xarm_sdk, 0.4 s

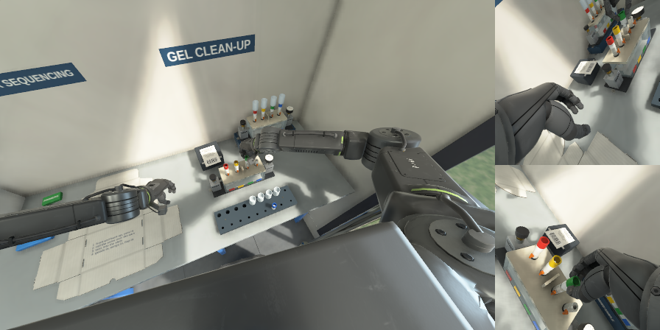R 523 -115 975, 1 -1 -100, 89 46 0, 12, tips 13 26 104, 21 50 105, 6 51 105, -8 35 47, -18 35 42. L 417 195 983, 0 0 -100, -95 30 0, 28, tips 13 -19 105, 20 -60 106, 5 -60 105, -8 -34 55, -18 -33 50. Base. Head -14 56. Camera 123 -17 1533, 54 -13 -83, -24 -97 0
right.set_servo_cartesian([522.8, -115.5, 975.0, 179.9, 0.6, 117.5])
right.set_gripper_position(128)
right.move_thumb(12.5, 25.9, 104.5)
right.move_index(20.7, 50.2, 105.3)
right.move_middle(5.5, 51.2, 105.1)
right.move_ring(-8.5, 35.3, 47.0)
right.move_little(-18.4, 35.2, 42.5)
left.set_servo_cartesian([416.8, 195.0, 983.4, -179.8, -0.1, -107.6])
left.set_gripper_position(292)
left.move_thumb(12.7, -19.3, 104.9)
left.move_index(20.0, -59.7, 105.6)
left.move_middle(5.3, -59.7, 105.2)
left.move_ring(-8.2, -34.2, 55.2)
left.move_little(-18.1, -32.8, 50.2)
base.move(0.0, 0.0, 0.0)
head.move(-14.0, 56.0)

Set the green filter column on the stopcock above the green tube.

right.set_servo_cartesian([523.1, -115.6, 962.9, 180.0, 0.8, 117.6])
right.set_gripper_position(0)
right.move_thumb(13.3, 34.9, 101.7)
right.move_index(19.6, 45.1, 103.5)
right.move_middle(5.4, 47.5, 103.7)
right.move_ring(-8.8, 34.7, 47.8)
right.move_little(-18.1, 35.3, 42.3)
left.set_servo_cartesian([417.1, 194.9, 983.3, -179.8, -0.1, -107.6])
left.set_gripper_position(295)
left.move_thumb(12.8, -19.4, 104.9)
left.move_index(20.2, -60.3, 105.5)
left.move_middle(5.3, -59.6, 105.2)
left.move_ring(-8.2, -34.2, 55.3)
left.move_little(-18.0, -32.7, 50.2)
